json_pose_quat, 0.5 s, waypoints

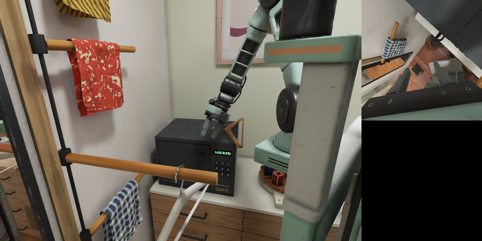R 591 -167 69, 18 41 -90, -7 -90 -42, 60. Camera 66 432 388, 73 -61 -30, -65 -76 -4
{"arm": {"position": [0.591, -0.167, 0.069], "rotation": [0.213, -0.972, 0.054, -0.083], "gripper": 0.060}}

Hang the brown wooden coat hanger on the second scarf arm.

{"arm": {"position": [0.621, -0.302, 0.081], "rotation": [0.008, -0.947, 0.221, -0.234]}}
